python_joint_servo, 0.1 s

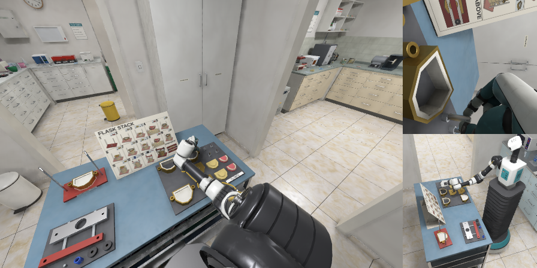R joints 15 24 79 -27 -67 8, 468 -549 941, -24 -67 -71, 94 -34 0, 0, tips 15 37 124, 16 57 125, 7 45 62, -10 42 56, -22 41 51. Torso joints 442. Base. Head -51 38. Camera 46 -73 1558, 50 -61 -62, -77 -63 0
arm.servo_j([0.256, 0.417, 1.373, -0.468, -1.165, 0.147])
arm.gripper.move(0.000)
arm.move_thumb(0.015, 0.037, 0.124)
arm.move_index(0.016, 0.057, 0.125)
arm.move_middle(0.007, 0.045, 0.062)
arm.move_ring(-0.010, 0.042, 0.056)
arm.move_little(-0.022, 0.041, 0.051)
torso.move(0.442)
base.move(0.000, 0.000, 0.000)
head.move(-0.883, 0.663)

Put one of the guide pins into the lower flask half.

arm.servo_j([0.283, 0.305, 1.408, -0.585, -1.280, 0.168])
arm.move_thumb(0.016, 0.047, 0.121)
arm.move_index(0.018, 0.047, 0.121)
arm.move_ring(-0.011, 0.042, 0.057)
arm.move_little(-0.021, 0.041, 0.051)
